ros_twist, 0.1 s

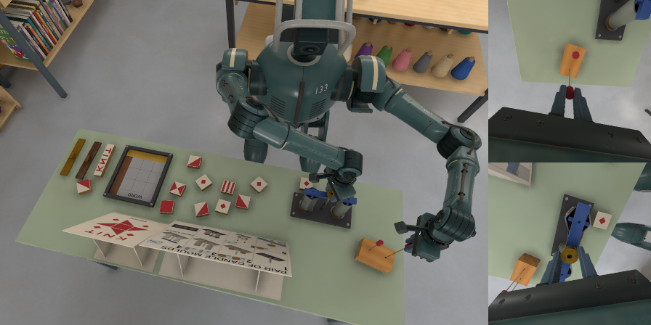R 371 134 948, 0 0 -100, -93 -37 0, 31. L 534 335 1001, 1 -1 -100, -95 30 -1, 15. Base. Camera 774 -107 1890, -46 -5 -88, -9 100 -1

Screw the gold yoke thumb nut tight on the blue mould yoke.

right_twist: {linear: {x: 0.000, y: 0.000, z: 0.000}, angular: {x: 0.00, y: -0.01, z: -0.08}}
right_gripper: {position: 0.000}
left_twist: {linear: {x: 0.000, y: 0.000, z: 0.000}, angular: {x: 0.00, y: 0.00, z: 0.00}}
left_gripper: {position: 0.000}
cmd_vel: {linear: {x: 0.000, y: 0.000}, angular: {z: 0.00}}
